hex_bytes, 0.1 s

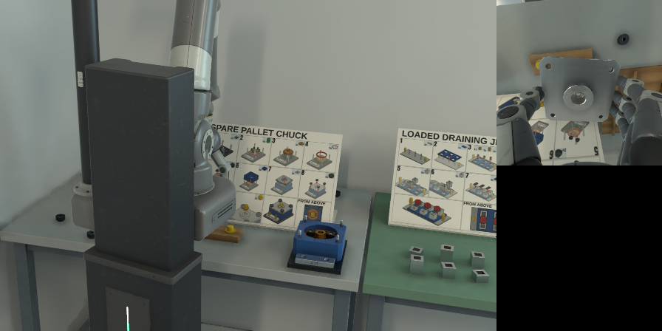R -118 683 1742, -2 100 1, -93 -2 37, 124, tips 0 -76 176, 30 72 179, 0 72 178, -30 71 178. Base. Camera 1575, 1 34 94, 100 -3 0

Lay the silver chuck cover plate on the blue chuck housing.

82269680D7FC80B7D2480800800800800800800800800800800800800800800800
